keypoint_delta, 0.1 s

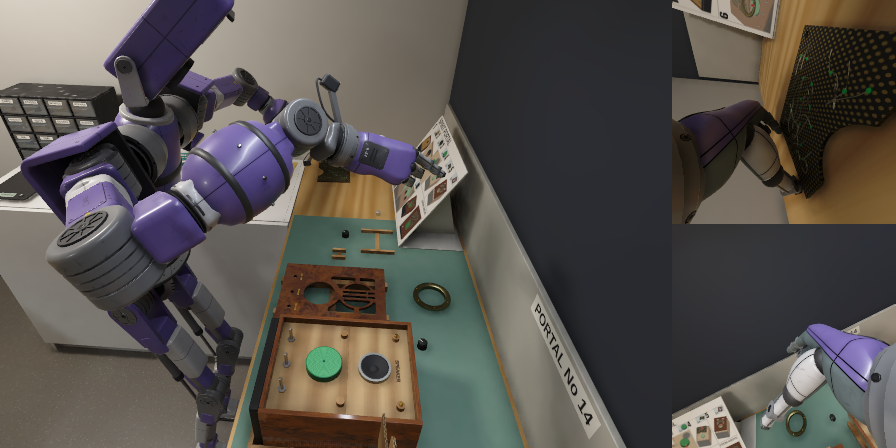R 132 310 613, 47 55 70, 83 0 -56, 72, tips 15 -12 123, 15 106 124, 6 44 74, -10 40 66. L 10 731 1460, 1 71 70, -100 0 1, 55, tips 13 1 124, 14 -95 125, 6 -44 74, -10 -40 66. Base. Camera 1641, 1 58 81, 100 -2 0

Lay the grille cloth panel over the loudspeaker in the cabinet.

R500499500t500500500i500500500m500500500r500500500 L500502469503501499494502499t503500501i502501501m500500500r500500500 B500500500
